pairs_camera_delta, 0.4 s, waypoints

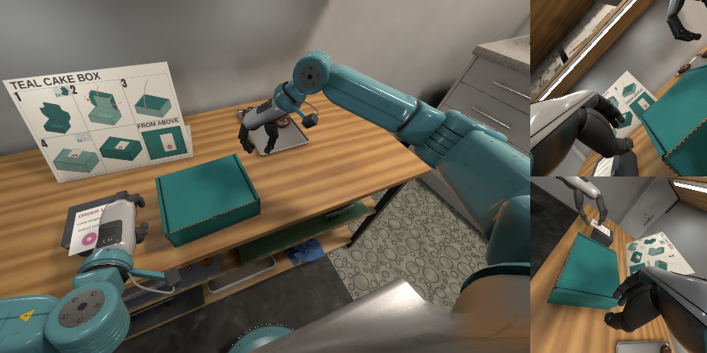R -15 -74 548, 0 63 78, -99 -9 6, 26, tips 15 27 124, 21 71 125, 4 67 125. L -264 83 446, -22 7 97, 27 96 -1, 30, tips 15 -24 124, 21 -69 125, 4 -70 125. Base. Camera 536, 0 -63 -77

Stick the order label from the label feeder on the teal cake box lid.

R: position x=+0 y=+0 z=+0 rotation rx=-0.1 ry=+0.0 rz=-0.2 grip=-10 thumb thumb_x=+0 thumb_y=+9 thumb_z=-2 index index_x=+0 index_y=-6 index_z=+0 middle middle_x=+0 middle_y=-3 middle_z=+0 | L: position x=-66 y=+63 z=-27 rotation rx=+14.0 ry=-4.5 rz=+2.5 grip=+1 thumb thumb_x=+0 thumb_y=+1 thumb_z=+0 index index_x=+0 index_y=-1 index_z=+0 middle middle_x=+0 middle_y=+1 middle_z=+0
